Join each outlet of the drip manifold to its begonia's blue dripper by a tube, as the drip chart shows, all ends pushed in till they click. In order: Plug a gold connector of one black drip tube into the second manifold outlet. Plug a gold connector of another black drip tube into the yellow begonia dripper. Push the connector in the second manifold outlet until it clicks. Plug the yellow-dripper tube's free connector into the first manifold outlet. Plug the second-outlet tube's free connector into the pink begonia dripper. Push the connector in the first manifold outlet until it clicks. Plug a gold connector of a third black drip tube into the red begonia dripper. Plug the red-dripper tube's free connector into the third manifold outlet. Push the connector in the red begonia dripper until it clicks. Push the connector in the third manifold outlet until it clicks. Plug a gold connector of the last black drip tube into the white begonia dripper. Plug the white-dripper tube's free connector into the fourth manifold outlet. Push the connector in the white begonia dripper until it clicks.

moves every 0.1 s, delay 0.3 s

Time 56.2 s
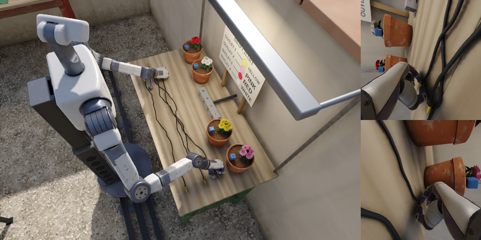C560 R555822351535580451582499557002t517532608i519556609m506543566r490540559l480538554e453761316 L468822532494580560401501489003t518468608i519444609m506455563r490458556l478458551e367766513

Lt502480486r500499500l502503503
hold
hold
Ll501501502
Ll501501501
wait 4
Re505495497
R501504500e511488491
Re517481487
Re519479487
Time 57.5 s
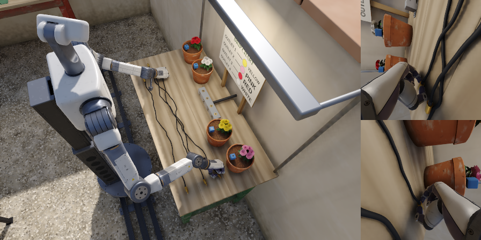C560 R555822351535580451582499557002t517532608i519556609m506543566r490540559l480538554e453760316 L468822532494580560401501489003t518468608i519444609m506455563r490457556l480462554e367766513

Re519479489
Re518480491
Re518480492
Re518480494
R500497499502500499500 L501496500499500498500
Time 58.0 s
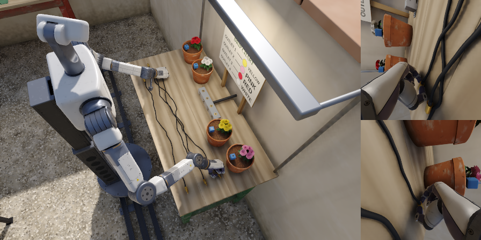C560 R555822351535579451582499557002t517532608i519556609m506543566r490540559l480538554e462751310 L468822532494580560401501489003t517467608i519444609m506455563r490457556l480462554e367766513

R498487498505500496500e500484486 L500486500499500493500
R496477500510500492500 L502476499498500487500
R493471502514500488500 L504471495497500481500e480495501
R492474506518499486500 L508475490495501478500
R492480510520499485500 L513480486494501476500
